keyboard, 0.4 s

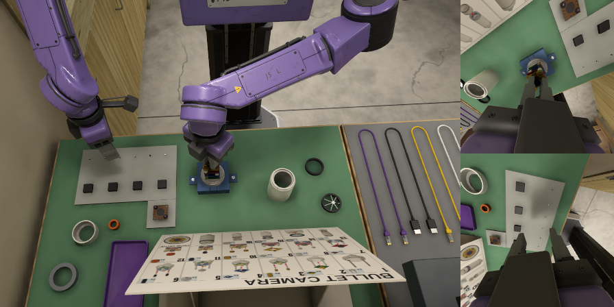R -283 675 376, 0 100 0, -41 0 91, 50. L -45 680 340, 0 100 0, -80 0 60, 14. Base. Camera 796, 0 89 46, 100 0 0

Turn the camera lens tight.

L> e50 x4
